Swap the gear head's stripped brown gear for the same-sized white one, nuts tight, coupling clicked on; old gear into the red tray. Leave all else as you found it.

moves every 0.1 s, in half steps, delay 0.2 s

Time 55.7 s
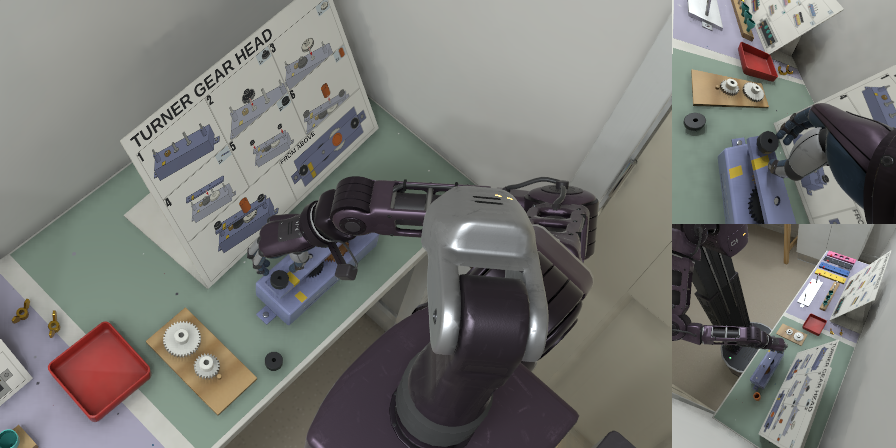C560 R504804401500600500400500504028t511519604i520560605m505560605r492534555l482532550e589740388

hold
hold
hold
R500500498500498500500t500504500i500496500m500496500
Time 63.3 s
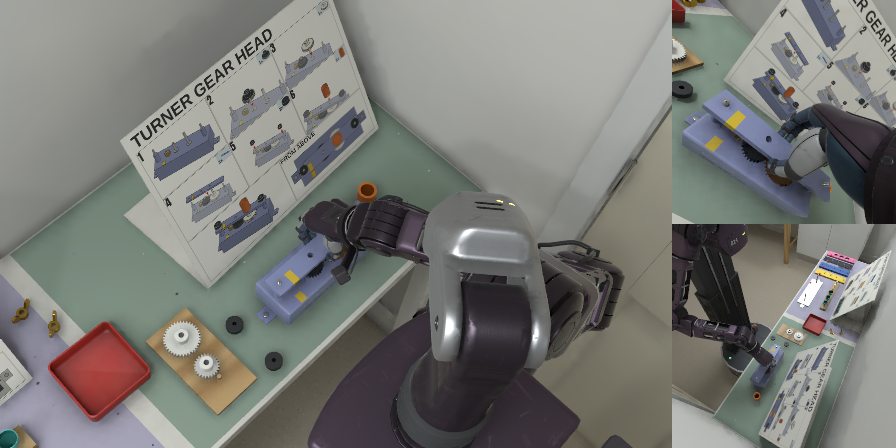C560 R520808414500600500428501570029t512519604i519561605m505561605r492534549l482534544e596748371

R500482498
R500480498
R500480498
R498482498r500501499l500501500
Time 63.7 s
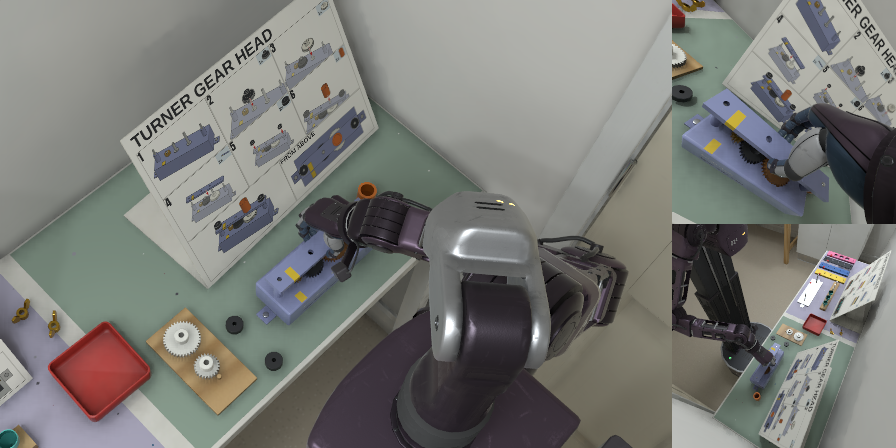C560 R520805413500600500428500570029t512519604i519561605m505561605r492535547l482534543e597747372

R498484498
hold
hold
hold
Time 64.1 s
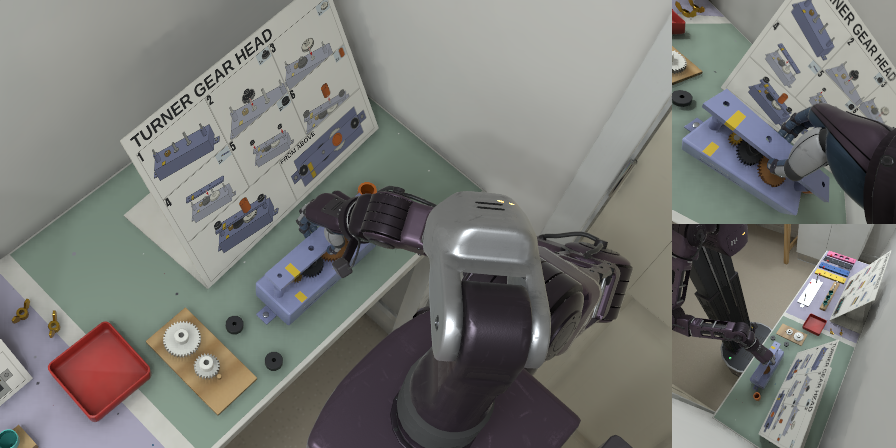C560 R520802413500600500428500570029t512519604i519561605m505561605r492536547l482535543e598746373

R487492479500472500500
R471484456500444500500
R460486436500424500500
R453492427500418502500
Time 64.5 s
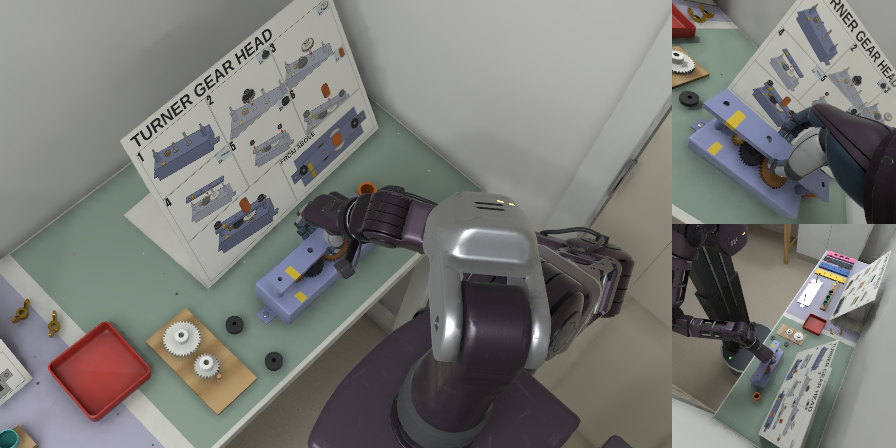C560 R518801411501600500421501562029t512519604i519561605m505561605r492536547l482535543e598745374

R453498421500416502500
R453498421500416500500
R453500421500416500500
R451504421500414500500
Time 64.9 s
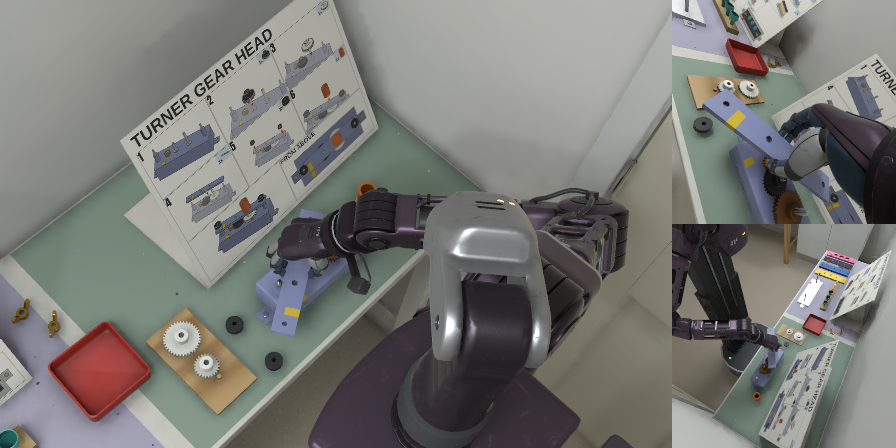C560 R510800398500600500401500514029t512519604i519561605m505561605r492536547l482535543e597738385

R453518425498414500500
R458534432498414500500
R469558450498420500500
R480574469500430500500
